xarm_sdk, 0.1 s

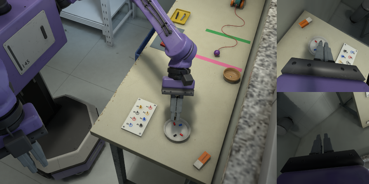R 483 -349 261, 22 -13 -97, 50 87 0, 11. L 676 -15 70, 24 -62 -75, -93 -36 0, 5. Camera 745 -421 740, -26 53 -81, 90 43 0
right.set_servo_cartesian([482.5, -349.4, 260.5, -179.8, 14.9, 150.1])
right.set_gripper_position(103)
left.set_servo_cartesian([676.1, -15.3, 69.8, -179.9, -41.4, -69.1])
left.set_gripper_position(49)

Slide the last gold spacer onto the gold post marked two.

right.set_servo_cartesian([482.8, -349.5, 260.3, -179.9, 14.9, 150.1])
left.set_servo_cartesian([641.7, -19.7, 79.4, -180.0, -21.3, -83.3])
left.set_gripper_position(48)
